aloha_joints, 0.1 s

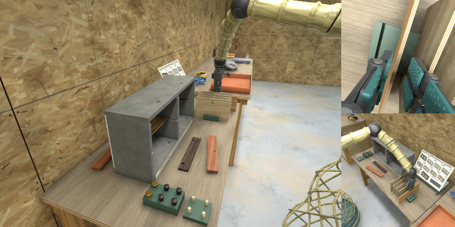R joints 107 23 -47 81 -120 47 -74, 583 -810 170, 0 0 -100, 21 98 0, 26. Torso joints 797. Base. Camera 695 654 632, 16 -90 -42, -99 -17 -1
[1.862, 0.403, -0.828, 1.419, -2.101, 0.824, -1.288, 0.23, 0.797, 0.000, 0.000, 0.000]

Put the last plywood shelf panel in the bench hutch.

[1.849, 0.409, -0.821, 1.409, -2.097, 0.820, -1.289, 0.23, 0.797, 0.000, 0.000, 0.000]
